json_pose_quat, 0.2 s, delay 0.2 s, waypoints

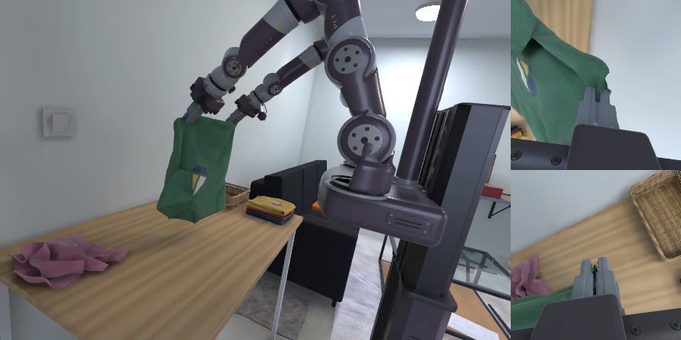R 568 -128 444, 70 1 -71, -18 -96 -19, 7. L 567 131 443, 69 -14 -71, 71 -9 70, 4. Base. Camera 69 758 463, 37 -91 -19, -91 -40 14
{"right": {"position": [0.568, -0.128, 0.444], "rotation": [0.055, -0.918, 0.120, -0.375], "gripper": 0.007}, "left": {"position": [0.567, 0.131, 0.443], "rotation": [0.299, 0.700, 0.605, 0.233], "gripper": 0.004}, "base": [0.000, 0.000, 0.000]}

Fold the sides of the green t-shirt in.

{"right": {"position": [0.580, -0.131, 0.459], "rotation": [0.059, -0.906, 0.118, -0.403], "gripper": 0.005}, "left": {"position": [0.580, 0.129, 0.459], "rotation": [0.319, 0.689, 0.601, 0.248]}}
